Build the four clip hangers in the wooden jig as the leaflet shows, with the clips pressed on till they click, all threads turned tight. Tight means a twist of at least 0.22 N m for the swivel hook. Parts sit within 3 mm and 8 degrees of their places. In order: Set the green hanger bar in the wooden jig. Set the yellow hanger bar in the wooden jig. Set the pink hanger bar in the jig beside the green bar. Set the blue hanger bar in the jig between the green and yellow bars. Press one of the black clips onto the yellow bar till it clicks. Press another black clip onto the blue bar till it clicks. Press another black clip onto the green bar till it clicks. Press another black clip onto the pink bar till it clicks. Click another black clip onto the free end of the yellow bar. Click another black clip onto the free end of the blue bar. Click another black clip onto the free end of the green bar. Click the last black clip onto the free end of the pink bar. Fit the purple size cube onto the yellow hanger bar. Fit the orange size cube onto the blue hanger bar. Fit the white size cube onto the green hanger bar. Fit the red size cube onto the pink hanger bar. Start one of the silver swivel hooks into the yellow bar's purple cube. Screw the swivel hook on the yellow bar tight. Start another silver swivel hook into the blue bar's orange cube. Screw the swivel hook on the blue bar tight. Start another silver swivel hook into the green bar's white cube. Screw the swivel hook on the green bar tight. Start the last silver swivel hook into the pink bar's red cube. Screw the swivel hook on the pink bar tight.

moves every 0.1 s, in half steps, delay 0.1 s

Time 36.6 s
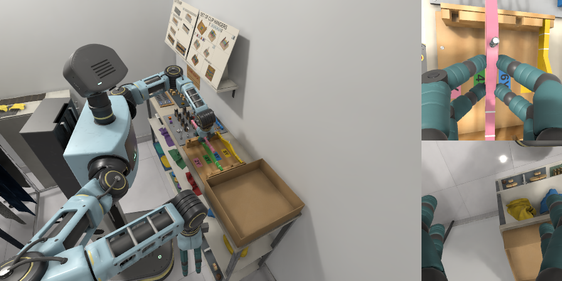C543 R495666312500600500480500598111t519434631i519566631m481566631r481434631e431606271 L505682455500589545587477545005t519510630i519489630m481488630r481509630e464618493

L491534418496500506500e540516435
L492550440496500506500e531526448
L494558459
L496556478
L496546491498500501500
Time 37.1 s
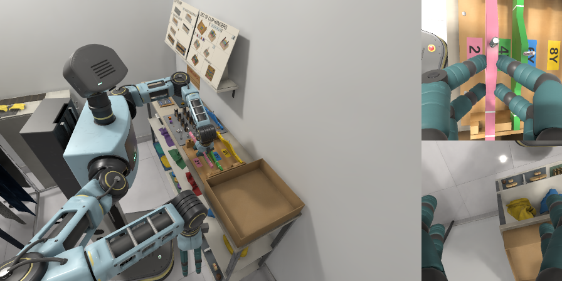C543 R495666312500600500480500598111t519434631i519566631m481566631r481434631e431606271 L504691438496590543587482545005t519510630i519489630m481488630r481509630e473621480

L497528499498500501500
hold
hold
hold
hold
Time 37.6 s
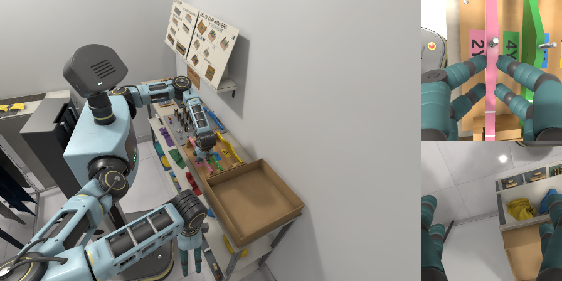C543 R495666312500600500480500598111t519434631i519566631m481566631r481434631e431606271 L504697436495590542588483545005t519510630i519489630m481488630r481509630e474624478

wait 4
L497498503499500503500
L499500503498500505500
L499500503497500508500
L499500503495500509500
L499500503495500509500
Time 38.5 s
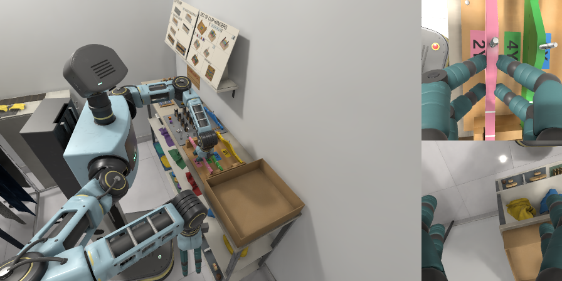C543 R495666312500600500480500598111t519434631i519566631m481566631r481434631e431606271 L504697437492591541588487545005t519510630i519489630m481488630r481509630e474624478

L499500503496498506500
L499502503
L499504503
L499510503
L498516501t500478488i500534476m500535476
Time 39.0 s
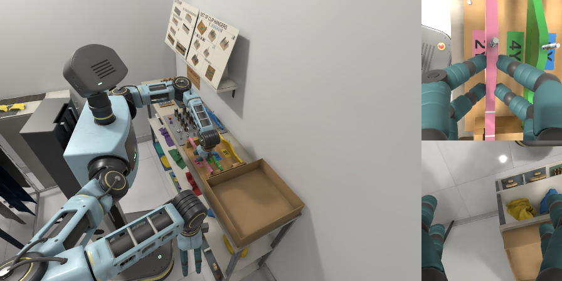C543 R495666312500600500480500598111t519434631i519566631m481566631r481434631e431606271 L504698437489591539588491547005t519510630i519489630m481488630r481509630e473625479

L496518502
L496518502
L496514502
L498508501
hold
